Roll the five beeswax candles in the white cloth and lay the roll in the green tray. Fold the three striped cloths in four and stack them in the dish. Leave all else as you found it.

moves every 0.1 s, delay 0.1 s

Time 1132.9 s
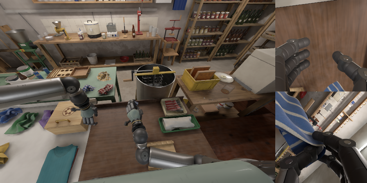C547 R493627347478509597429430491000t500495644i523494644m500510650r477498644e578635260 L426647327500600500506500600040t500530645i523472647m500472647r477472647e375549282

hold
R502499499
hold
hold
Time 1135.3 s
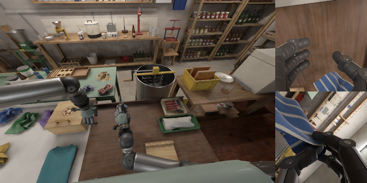C547 R472632342475509596429430488000t500495644i523494644m500510650r477498644e559638254 L426647327501600500506500600040t500530645i523472647m500472647r477472647e375549282

R490501497500499501500
R494501497
R498500498
hold
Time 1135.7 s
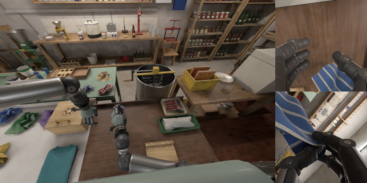C547 R468633341474509596430430488000t500495644i523494644m500510650r477498644e557638254 L426647327501600500506500600040t500530645i523472647m500472647r477472647e375549282

R501499499
hold
hold
hold
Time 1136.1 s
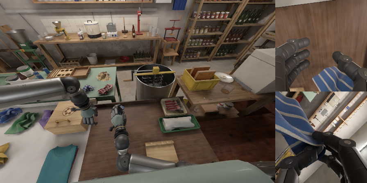C547 R468633341474509596430430488000t500495644i523494644m500510650r477498644e556638254 L426647327501600500506500600040t500530645i523472647m500472647r477472647e375549282

hold
hold
hold
hold
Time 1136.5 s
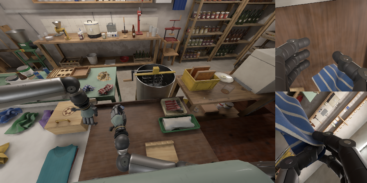C547 R468633341474509596430430488000t500495644i523494644m500510650r477498644e556638254 L426647327501600500506500600040t500530645i523472647m500472647r477472647e375549282

hold
hold
hold
hold
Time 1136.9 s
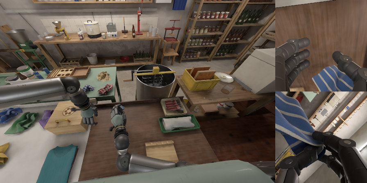C547 R468633341474509596430430488000t500495644i523494644m500510650r477498644e556638254 L426647327501600500506500600040t500530645i523472647m500472647r477472647e375549282

hold
hold
hold
hold
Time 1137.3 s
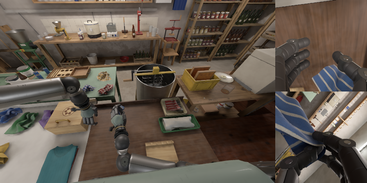C547 R468633341474509596430430488000t500495644i523494644m500510650r477498644e556638254 L426647327501600500506500600040t500530645i523472647m500472647r477472647e375549282

hold
R501500499499500500500
R502502499
R503505499497500501500
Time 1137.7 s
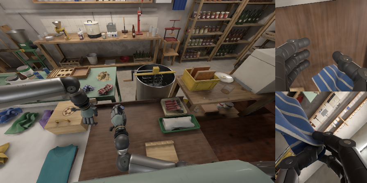C547 R468633341474510596430430489000t500495644i523494644m500510650r477498644e557638254 L426647327501600500506500600040t500530645i523472647m500472647r477472647e375549282

R504507499496501501500
R505507499496501501500
R506508499495501502500e503500502
R507508499495501502500e504500502
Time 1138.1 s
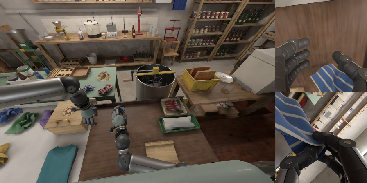C547 R469637341475516596431428494000t500495644i523494644m500510650r477498644e557638253 L426647327501600500506500600040t500530645i523472647m500472647r477472647e375549282

R508507500496501502500
R509507500496501502500
R509507499497501502500
R509507499497501502500
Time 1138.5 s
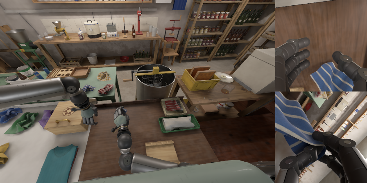C547 R473641341476521595433425499000t500495644i523494644m500510650r477498644e559638252 L426646327501600500506500600040t500530645i523472647m500472647r477472647e375549282

R509506499497502502500
R509506499497502502500
R509506499497502502500
R509506500497502502500
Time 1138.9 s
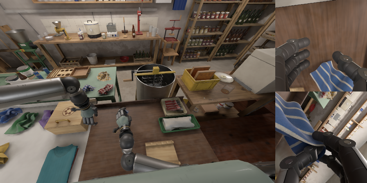C547 R476644341478525594436424505000t500495644i523494644m500510650r477498644e561639251 L426646327501600500506500600040t500530645i523472647m500472647r477472647e375549282

R509506500497501502500
R510506499497501502500
R510506499497502502500
R510506499497502502500
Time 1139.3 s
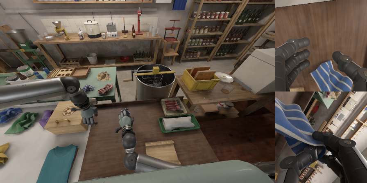C547 R480647341479528594438422510000t500495644i523494644m500510650r477498644e564639249 L426646327500600500506500600040t500530645i523472647m500472647r477472647e375549282

R509506499497502503500
R509506499497502503500
R510506499497502502500
R510505499497501502500
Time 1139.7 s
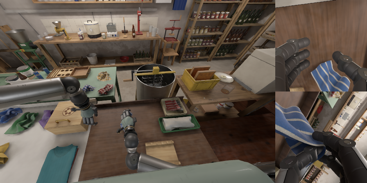C547 R484650341481532593441420515000t500495644i523494644m500510650r477498644e566639248 L426647327501600500506500600040t500530645i523472647m500472647r477472647e375549282

R510505499497501503500
R510506498497502503500
R510506498497502502500
R510505499497502502500
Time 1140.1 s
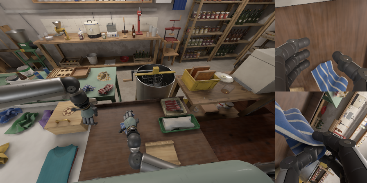C547 R488653341482536592445419520000t500495644i523494644m500510650r477498644e569638247 L426646327501600500506500600040t500530645i523472647m500472647r477472647e375549282

R510506499497502503500
R510506499497502503500
R510506499497502502500
R509506499497502503500
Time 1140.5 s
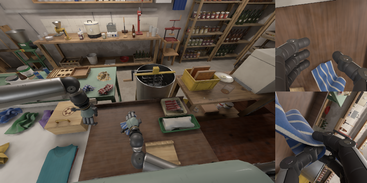C547 R492656341483539590449418526000t500495644i523494644m500510650r477498644e571638245 L426646327501600500506500600040t500530645i523472647m500472647r477472647e375549282

R509506499497502503500
R510505499497503503500e506499501
R510505499498503503500
R510506499498503503500
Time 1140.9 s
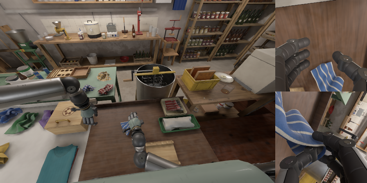C547 R495659341484542589454417531000t500495644i523494644m500510650r477498644e574638245 L426647327501600500506500600040t500530645i523472647m500472647r477472647e375549282

R510506498498503504500
R510506498498503504500
R510506499497503503500
R509505499497503503500
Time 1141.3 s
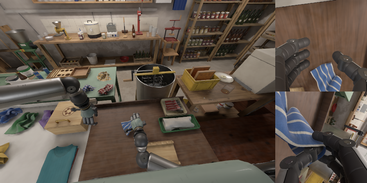C547 R499662341486545588459416536000t500495644i523494644m500510650r477498644e576638244 L426647327500600500506500600040t500530645i523472647m500472647r477472647e375549282

R509505499498503504500
R510506499498503504500
R510506499498504503500
R510505498498504503500
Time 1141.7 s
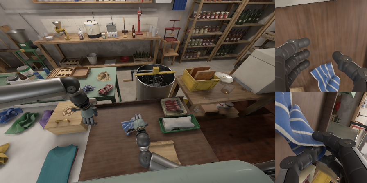C547 R503665341488547587466415541000t500495644i523494644m500510650r477498644e578637242 L426647327500600500506500600040t500530645i523472647m500472647r477472647e375549282

R509505498498503503500
R509505499498502503500
R508504499498502503500
R506503499499502502500
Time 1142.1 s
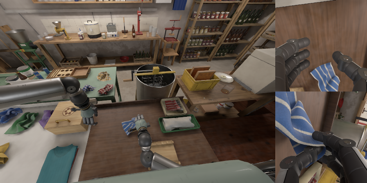C547 R507667340489549586472415545000t500495644i523494644m500510650r477498644e580637241 L426647327500600500506500600040t500530645i523472647m500472647r477472647e375549282

R504502499499501501500
hold
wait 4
R502500499
hold
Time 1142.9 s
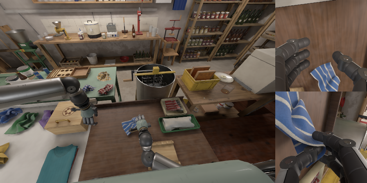C547 R508668340490550586473416546000t500495644i523494644m500510650r477498644e580637241 L426647327500600500506500600040t500530645i523472647m500472647r477472647e375549282

R504501500500500501500
R505502500
R506502499500499501500
R506502499
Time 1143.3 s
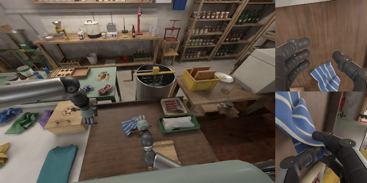C547 R509669340489550586473415546000t500495644i523494644m500510650r477498644e583636240 L426647327501600500506500600040t500530645i523472647m500472647r477472647e375549282

R506502500500499500500
R506502500499499500500
R506502500
R506502500500499501500
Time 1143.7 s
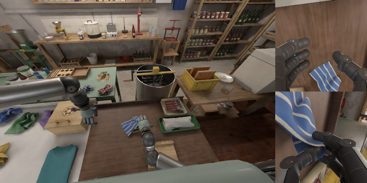C547 R511670341488551585473416547000t500495644i523494644m500510650r477498644e586635241 L426647327500600500506500600040t500530645i523472647m500472647r477472647e375549282

R506503500
R506502500500499500500
R506502499499499500500
R506502499499499501500
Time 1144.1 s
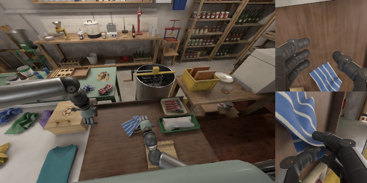C547 R514671341486551585473416546000t500495644i523494644m500510650r477498644e589634241 L426647327500600500506500600040t500530645i523472647m500472647r477472647e375549282

R505502500
R505502500500499500500
R506502500500499500500e510496505
R506502500500499501500
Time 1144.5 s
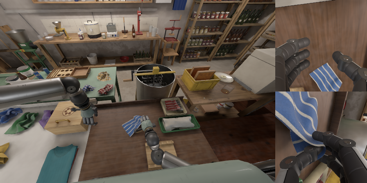C547 R516673341485552584472416547000t500495644i523494644m500510650r477498644e593633242 L426647327500600500506500600040t500530645i523472647m500472647r477472647e375549282

R506502500499499501500
R506503499499499500500
R505502499500499500500
R505502500500499500500
